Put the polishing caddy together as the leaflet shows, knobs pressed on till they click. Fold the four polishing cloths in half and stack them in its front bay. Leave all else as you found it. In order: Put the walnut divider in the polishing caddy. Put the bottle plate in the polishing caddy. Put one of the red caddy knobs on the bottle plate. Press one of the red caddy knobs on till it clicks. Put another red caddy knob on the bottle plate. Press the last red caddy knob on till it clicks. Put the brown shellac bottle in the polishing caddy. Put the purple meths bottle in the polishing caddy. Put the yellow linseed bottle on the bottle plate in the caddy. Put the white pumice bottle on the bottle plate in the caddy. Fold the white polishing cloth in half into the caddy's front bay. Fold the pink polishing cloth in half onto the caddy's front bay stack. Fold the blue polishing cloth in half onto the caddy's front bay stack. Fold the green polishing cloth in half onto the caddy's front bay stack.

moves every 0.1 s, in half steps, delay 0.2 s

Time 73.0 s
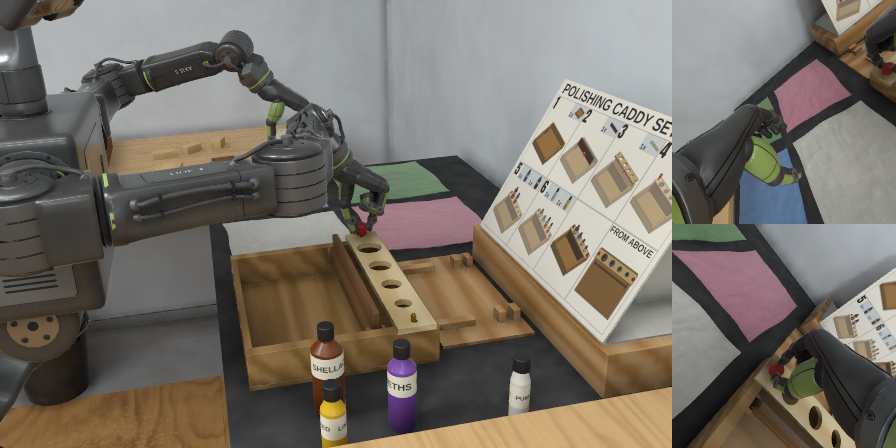C522 R506623549499600493589504545006t519532624i519560626m507545563r490543555l478542551e482570462 L474598604500600500402500480065t515493624i521413625m504413625r487413622l472410609e378567617

R498502496
hold
R498502496
R498504496
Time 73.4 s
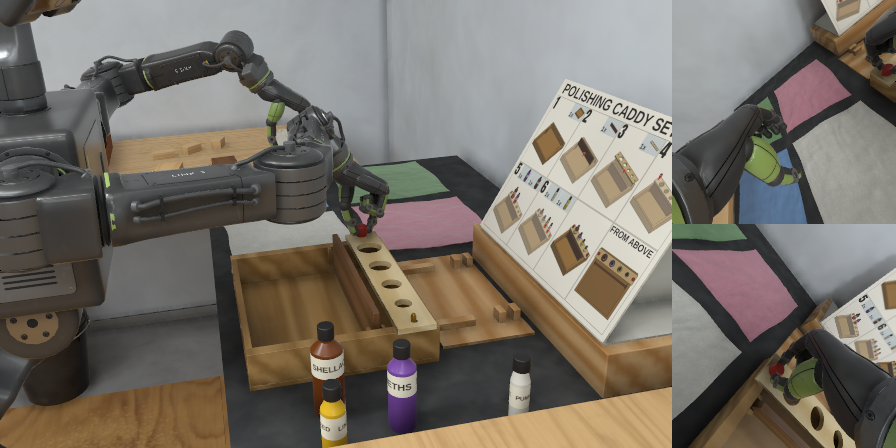C522 R506624549499600493589504545006t519532624i519560626m507545563r490543555l478542551e482571462 L474598604500600499402500480065t515493624i521413625m504413625r487413622l472410609e377566617

hold
R499498498
R498498496
hold
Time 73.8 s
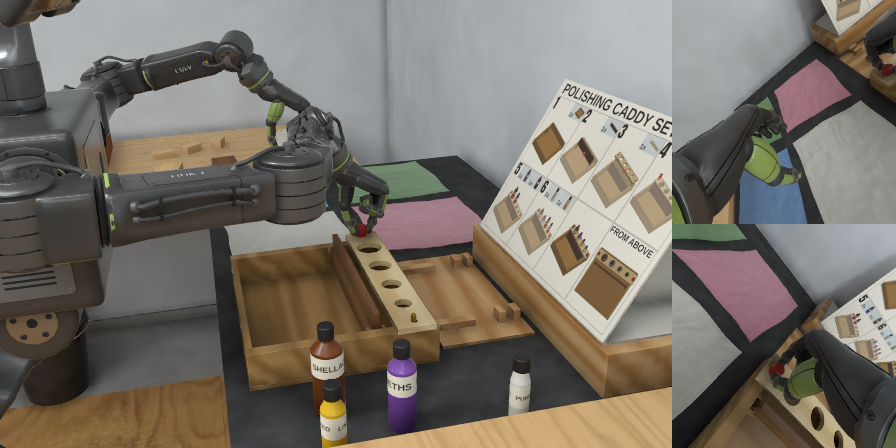C522 R506624549499600493589504545006t519532624i519559625m507545563r490543555l478542551e482571463 L474598604500600500402500480065t515493624i521413625m504413625r487413622l472410609e377566617

hold
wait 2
Rt500521492i501479491
Rt501532485i503468483m500500501r500500501
Rt502537481i505463478
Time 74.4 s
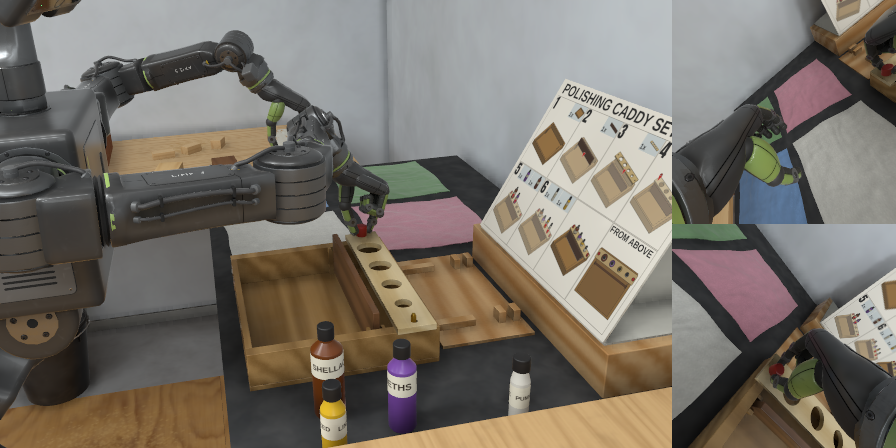C522 R506624549499600493589504545006t519532624i519560625m507545563r490543555l478542551e482571463 L474598604500600499402500480065t515493624i521413625m504413625r487413622l472410609e377566617

Rt503538481i506462478
hold
R500500496t502537481m500500499r500500499
hold
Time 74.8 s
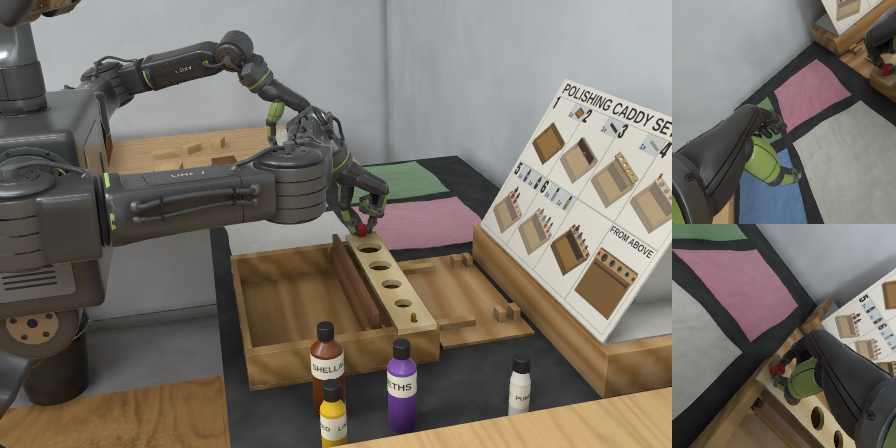C522 R506624549499600493589504545004t520533624i516559625m507545563r490543556l478542551e482571463 L474598604500600499402500480065t515493624i521413625m504413625r487413622l472410609e377566617

R501502497
hold
R501504497
R500506496t500537481
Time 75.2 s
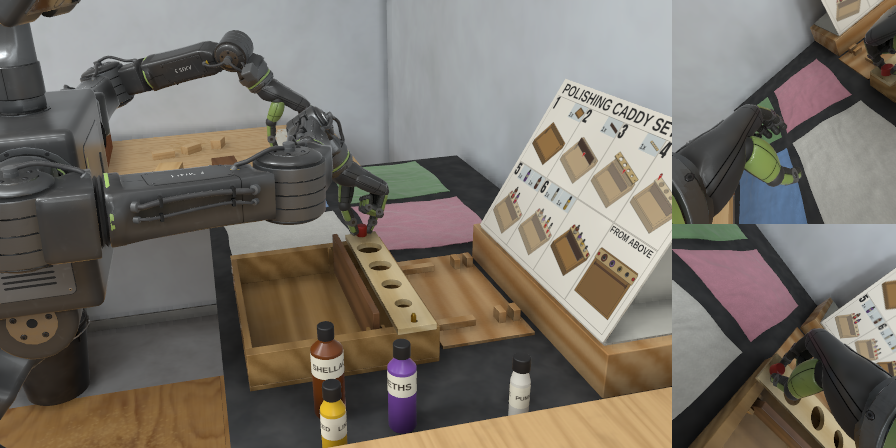C522 R506624549499600493589504545004t520533624i516559625m507545562r490543556l478542551e482572463 L474598604500600500402500480065t515493624i521413625m504413625r487413622l472410609e377566617

R500506496
R500508496
R500510496
hold
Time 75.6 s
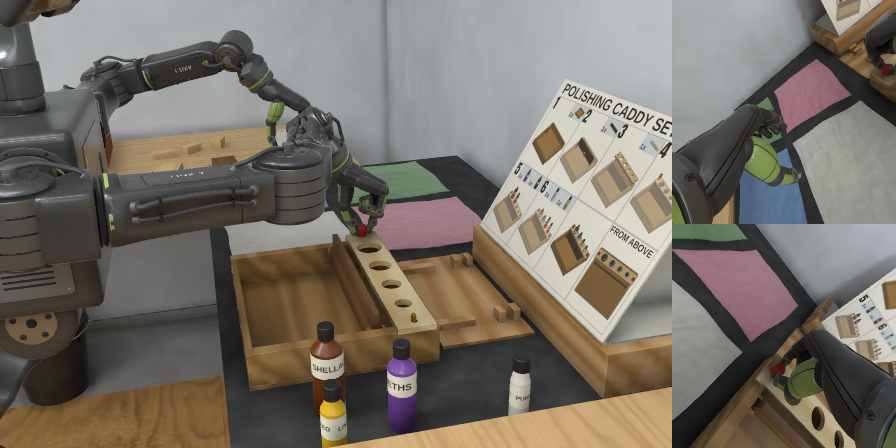C522 R506624549499600494589504545004t520533624i516559625m507545562r490543556l478542551e481572463 L474598604500600500402500480065t515493624i521413625m504413625r487413622l472410609e377566617

R502512495
Rt499537481i508462478
R500514496
hold
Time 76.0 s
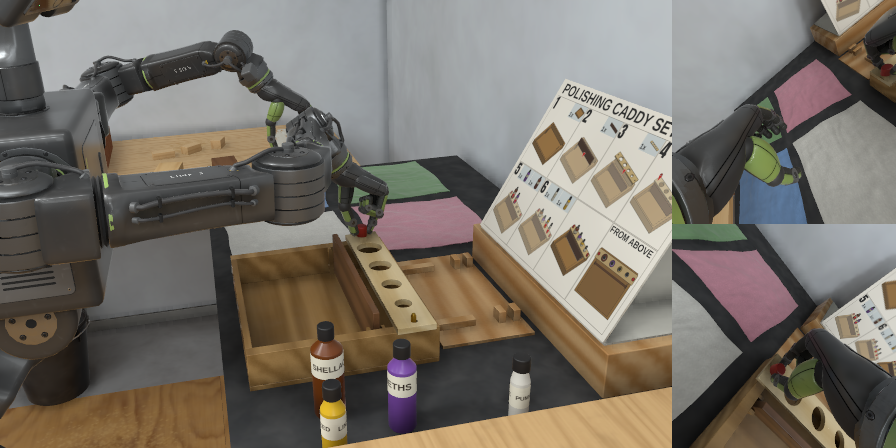C522 R506624549499600494589504545004t519533624i516559625m507545562r490543556l478542551e481572463 L474598604500600500402500480065t515493624i521413625m504413625r487413622l472410609e377566617

hold
hold
R497512499
Rt510523488i505478485
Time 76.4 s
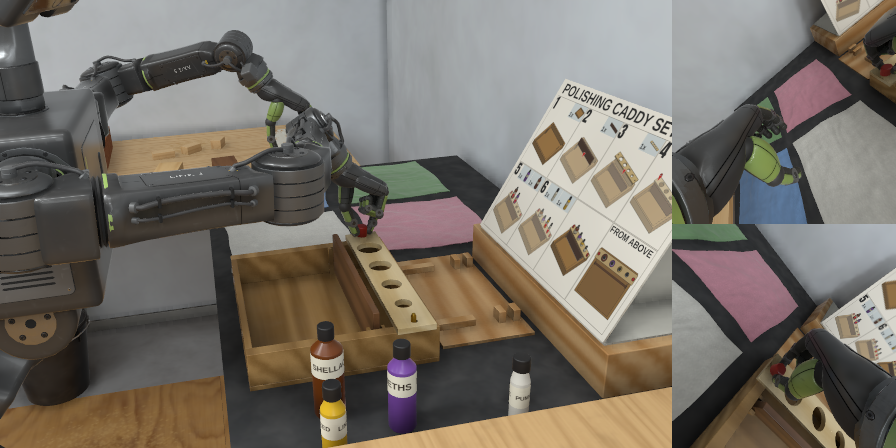C522 R507625548500600493590503544000t512543620i517550622m507545562r490543556l478542551e482573462 L474598604500600500402500480065t515493624i521413625m504413625r487413622l472410609e378566617

Rt505482509i496521511m500499503r500499502l501499502
R492498501t505486509i496518511m500498512r500497510l501497509
Ri497513508
Rt506488506i498509506
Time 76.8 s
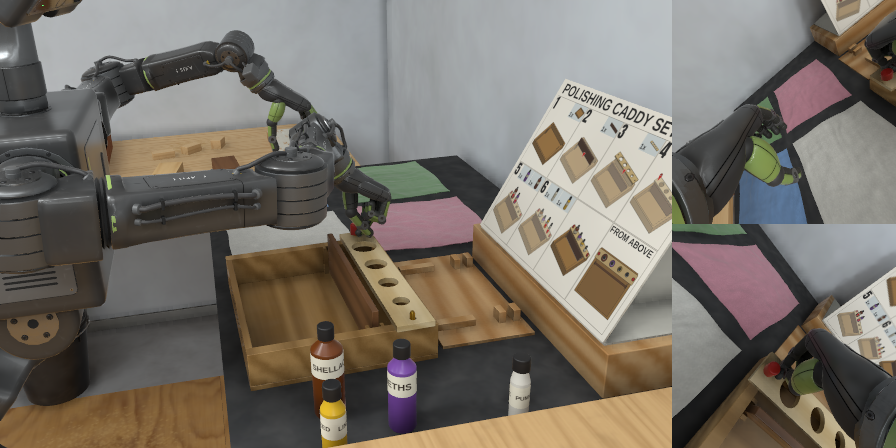C522 R506626548499600493589504545000t509551618i519541619m507544564r490542557l478541552e482573462 L474598604500600500402500480065t515493624i521413625m504413625r487413622l472410609e377566617

R501500497500500500500t507490505
Rt507493504i498510504
Rt507496502i499504502
Rt509512495i502489494m500500498r500501498l500501498
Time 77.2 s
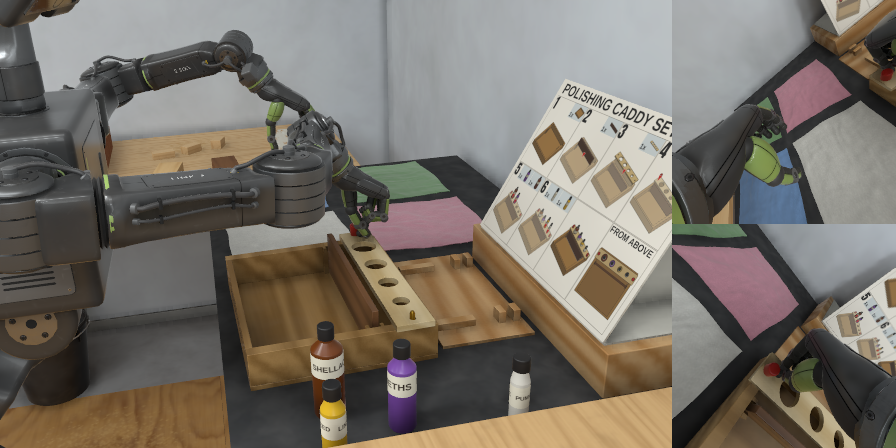C522 R506626548499600493589504545000t508549621i518542622m507543574r490540566l479539560e482573462 L474598604500600499402500480065t515493624i521413625m504413625r487413622l472410609e377566617

Rt511525486i505476484m500500497r500500497l501500497
R497500499t511528483i506473480m500500497r500500497l501500497
R497494499t511526484m500500497r500500497l501501497
R497486499t510523486i504481485m500500497r500500497l501501497
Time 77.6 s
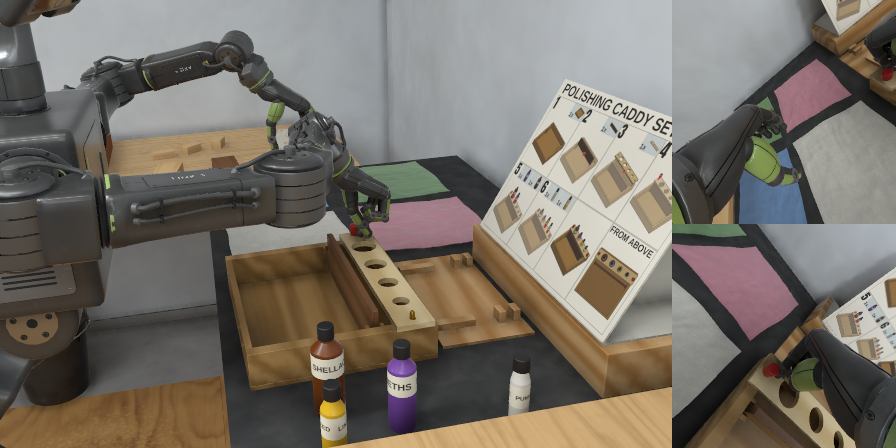C522 R507626548499600493589504545000t509553619i520535619m507544572r490540563l479539557e482573462 L474598604500600500402500480065t515493624i521413625m504413625r487413622l472410609e377566617

R498478496t510521487i504484487m500500497r500500497
R498476496m500500497r500501497l500500498
R500474496502500499500m500500497r500501497l500500498
R498474496505500496500m500500497
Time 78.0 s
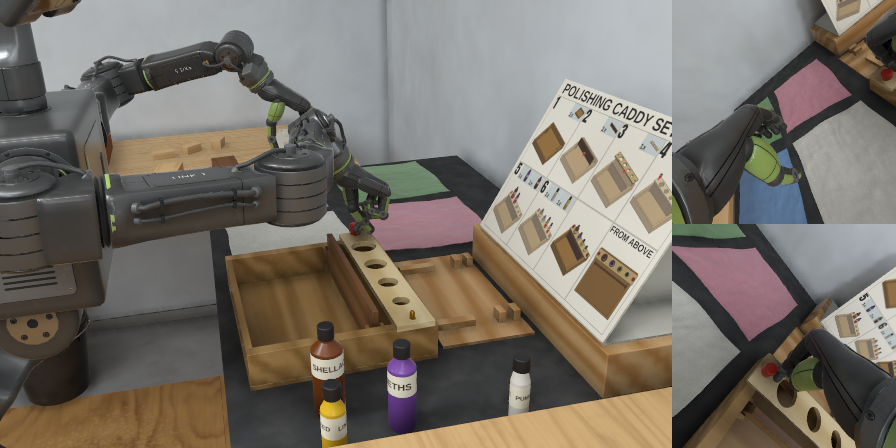C522 R507623548499600493589504545000t509556617i520531616m506546571r490540560l479540554e482571462 L474598604500600499402500480065t515493624i521413625m504413625r487413622l472410609e377566617

R495476498511500489500t509514492i503490493m500500497r500501497l500501498
R491480499516500487500t508506497i502497499m500500497l500501498
R489484500518500486500t506498502i499504503m500500497r500501497l500501498
R487488501515500485500t505490504i500510505m500500497l500501498
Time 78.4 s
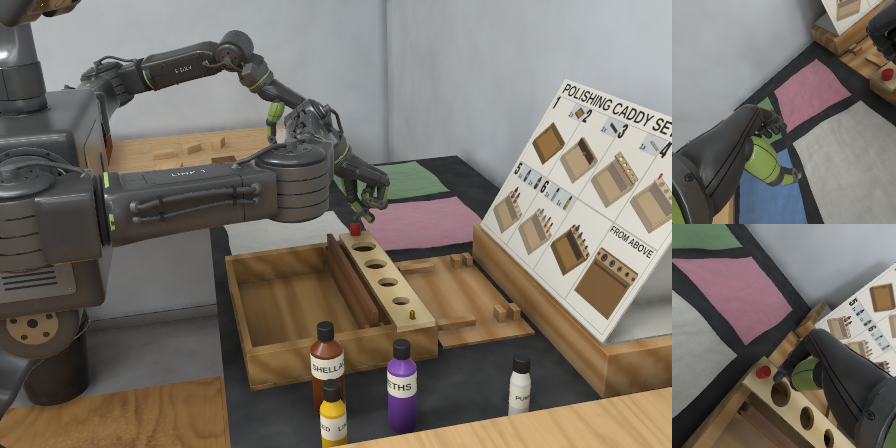C522 R506619548504600499589497545000t510557616i520532617m506547568r490541556l479541552e483570459 L474598604500600499402500480065t515493624i521413625m504413625r487413622l472410609e377566617

R489488500515500485500t504486505i499514506m500500497r499501499
R489488500515500485500t504487505m500499498r499501501l500500501
R491490499515500485500i500512504m500497500r500500503l501499503
R491490499514500487500m500497502r500499504l501499504
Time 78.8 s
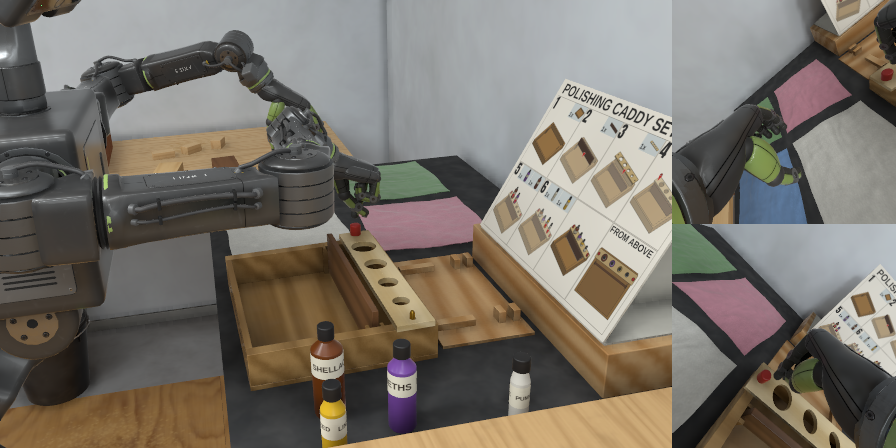C522 R504616549515598511588482544000t509549619i519539621m506547565r490542554l478542549e484571455 L474598604500600499402500480065t515493624i521413625m504413625r487413622l472410609e377566617

R491492499511500491500i501510504m500498503r500499504
R493494499509500492500t504493503l500500502e501496497
R495496498506500493500t503493503
R497494499505500496500m500500501r500500501
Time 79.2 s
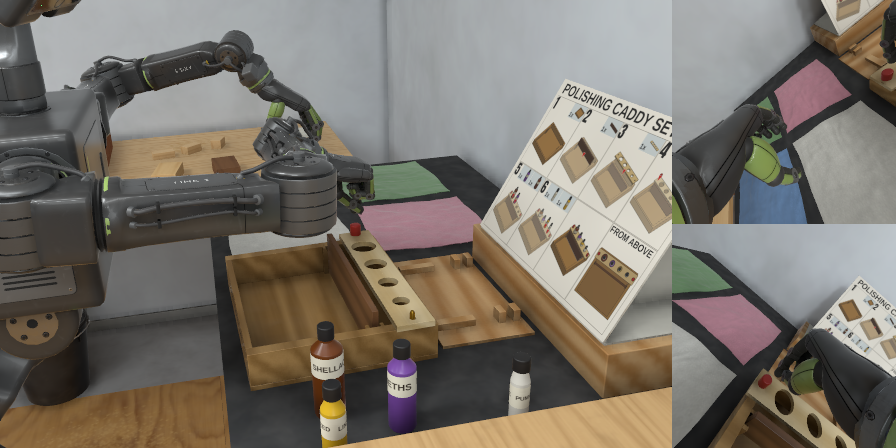C522 R503614550523595520586470542000t509547620i520543622m506544567r490541559l479541553e485572453 L474598604500600499402500480065t515493624i521413625m504413625r487413622l472410609e377566617

Rt503494502
Ri501506503
Rl501499501
Rt502495501
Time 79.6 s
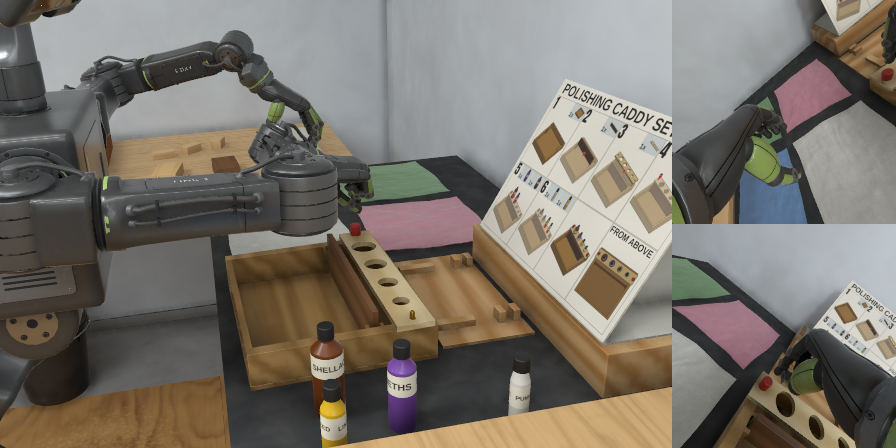C522 R503614550526594523585467541000t509546620i520544623m506544568r490541560l478541554e485572453 L474598604500600499402500480065t515493624i521413625m504413625r487413622l472410609e377566617

Rt502498500i500505502m500500501
Rt522508497i500522504m500499514r500500502
Rt542522488i502552500m498516544r499501530l501497510
Rt545536473i504576482m497565554r495535558l495512539
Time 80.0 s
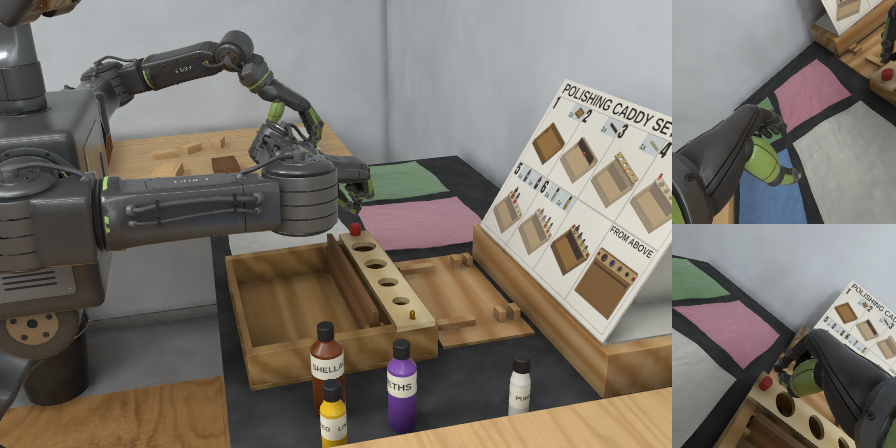C522 R503614550525594523585467541000t512542621i521552626m506544569r490541561l479540555e485572453 L474598604500600499402500480065t515493624i521413625m504413625r487413622l472410609e377566617

Rt527544462i507569469m498608517r490590542l486552546
Rt503541463i505540474m500590488r494597508l479579521
Rt496526476i502514487m501545476l485569490
Rt498512488i499502498m501506495l495526489
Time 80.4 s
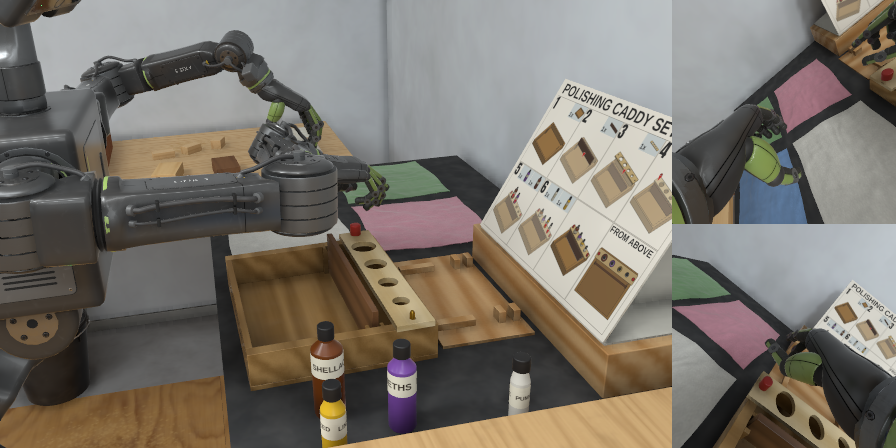C522 R503614550525594523585467541033t562584591i526634607m503629621r483602621l469569604e485572453 L474598604500600499402500480065t515493624i521413625m504413625r487413622l472410609e377566617

Rt499500502i494482515m500480514r500501499l500506495
Rt498483511i490450527m499433519r502460517l502483511
Rt488467514i492423523m501404486r505415502l509447509
Rt476456505i497428508m502422459r507412465l516427481
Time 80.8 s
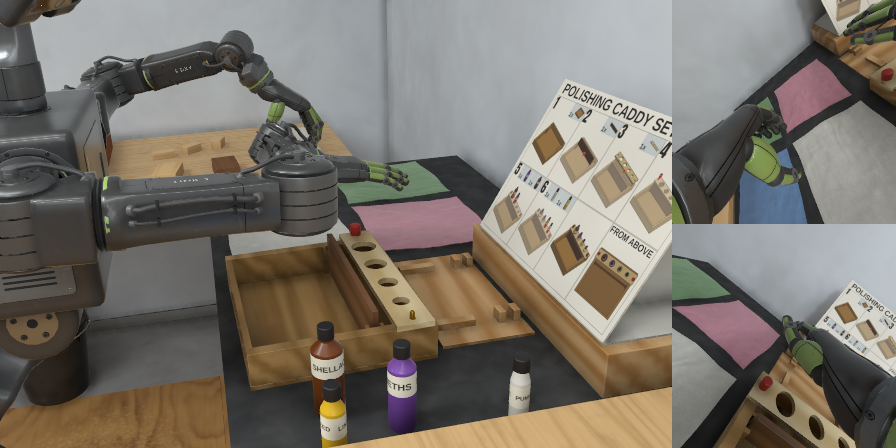C522 R503614550525594523585467541018t556601577i523630610m504636616r483637605l460615592e485572453 L474598604500600500402500480065t515493624i521413625m504413625r487413622l472410609e377566617

Rt471460496i500456498m503463458r505448449l514445459
Rt478474493i500483496r502485463l510479462
Rt490489496i500495498m501498493
Rt496497498i500495499m500499494r500499495l501500495
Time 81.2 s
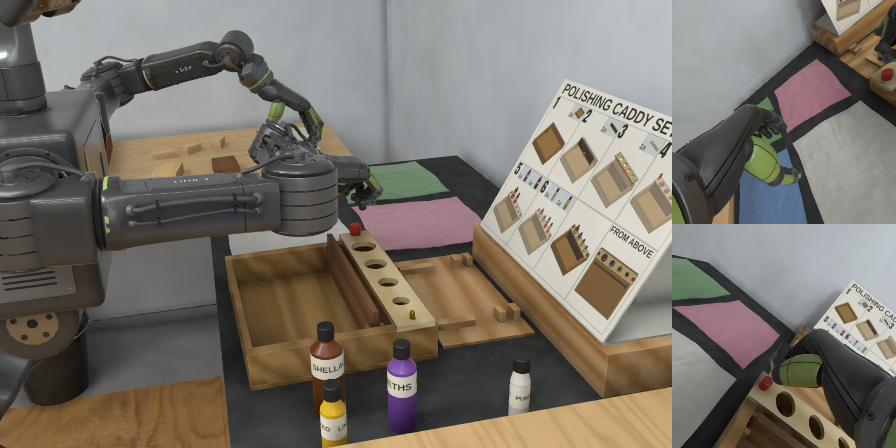C522 R503614550525594523585467541000t530553585i517551625m506544582r490542575l477539570e485572453 L474598604500600499402500480065t515493624i521413625m504413625r487413622l472410609e377566617

R497500497t497497498m500500495
R495502498
R493504499i500500501l500500499
R491506499
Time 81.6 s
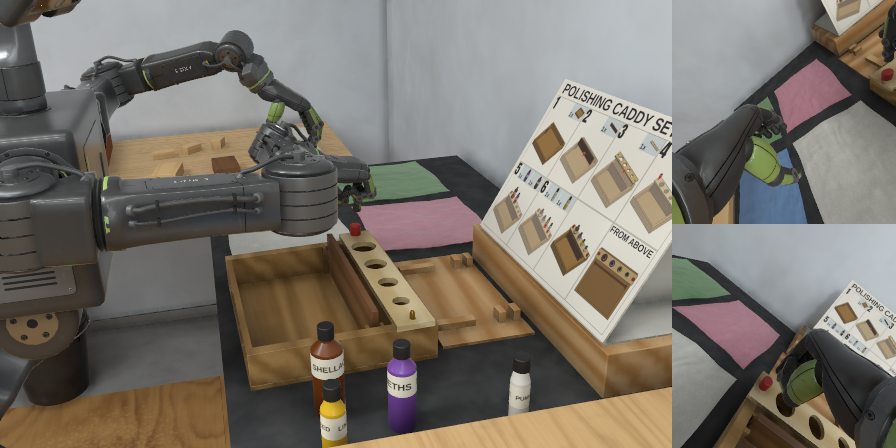C522 R503614550525594523585467541000t522545581i517546624m506543575r490540566l478539560e485572453 L474598604500600499402500480065t515493624i521413625m504413625r487413622l472410609e377566617

R492508497i500501501
R494508496
R497508497
R497508497
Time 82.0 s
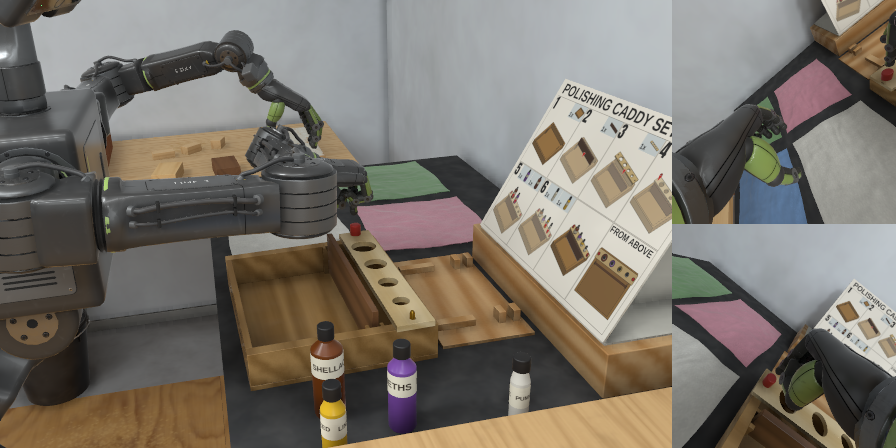C522 R501616550525594523585467541000t521544580i518547624m506543575r490540566l478539560e485573453 L474598604500600499402500480065t515493624i521413625m504413625r487413622l472410609e377566617

R498508496
R499506498
R499506498
R499504498
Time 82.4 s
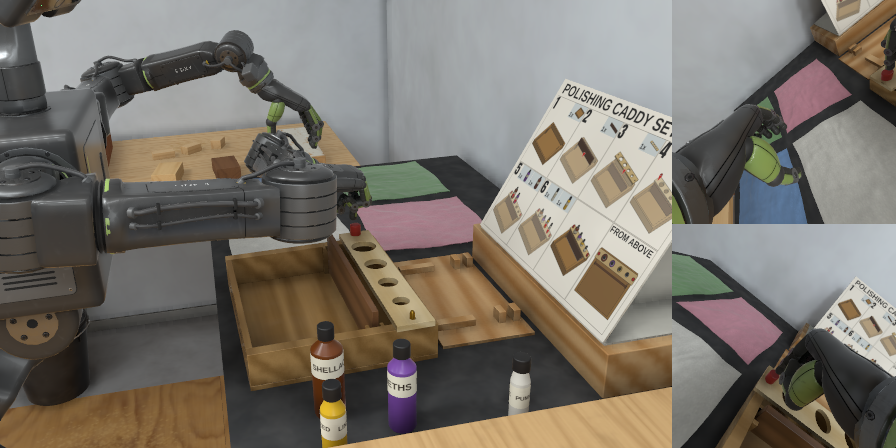C522 R501618550525594523585467541000t521544580i518548624m506543575r490540566l478539560e485575453 L474598604500600499402500480065t515493624i521413625m504413625r487413622l472410609e377566617

R498504496
R498504496
hold
R499502498
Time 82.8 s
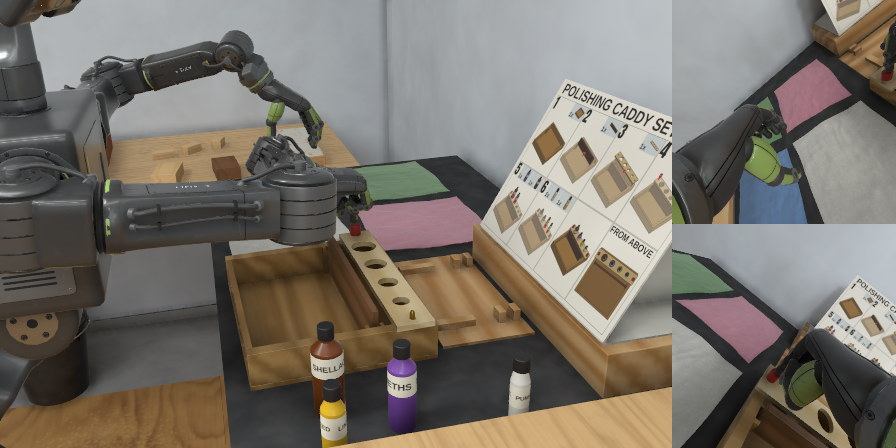C522 R501620550525594523585467541000t521544580i518548624m506543575r490540566l478539560e485576453 L474598604500600499402500480065t515493624i521413625m504413625r487413622l472410609e377566617

R499504498i500498500
R499498498i500501500
hold
hold
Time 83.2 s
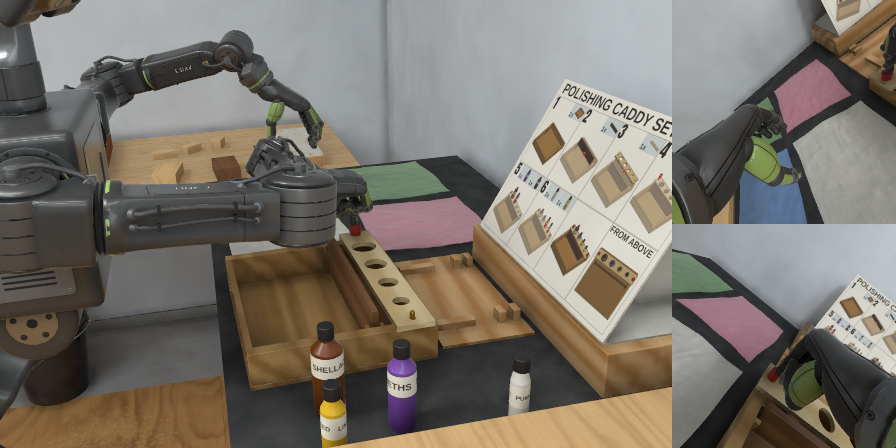C522 R501620550526594523585467541000t521544580i517547624m506543575r490540566l478539560e485576453 L474598604500600500402500480065t515493624i521413625m504413625r487413622l472410609e377566617

Ri499502501
hold
Ri499503501
hold
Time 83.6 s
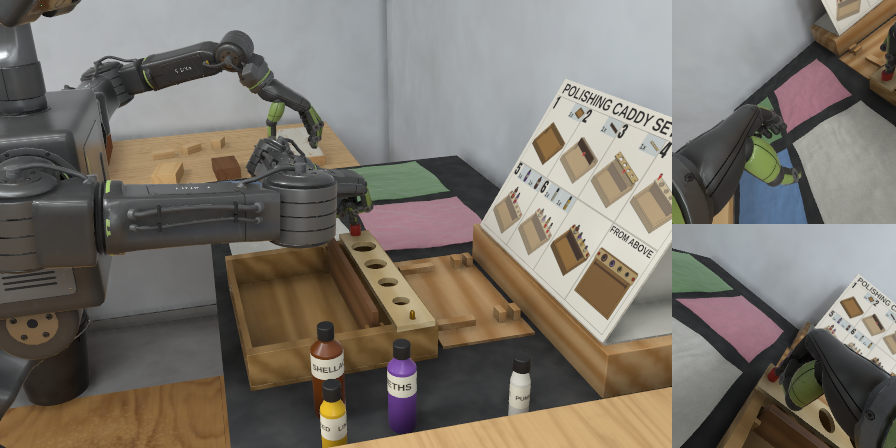C522 R501620550525594523585467541000t521544580i517546624m506543575r490540566l478539560e485576453 L474598604500600499402500480065t515493624i521413625m504413625r487413622l472410609e377566617

Ri499502501
R498504496
R498510496
R498514496
R498520496
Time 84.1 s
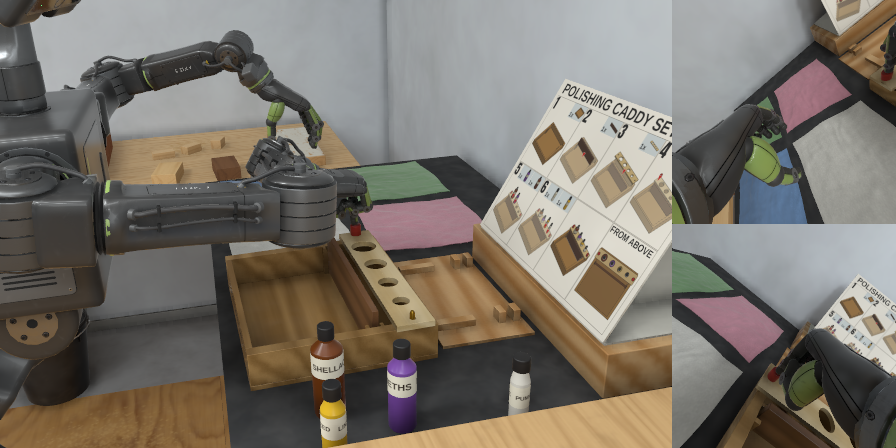C522 R501620550526594523585467541000t521544580i517548625m506543575r490540566l478539560e485576453 L474598604500600500402500480065t515493624i521413625m504413625r487413622l472410609e377566617

R499524498
R499526498
R499528498
R498530496
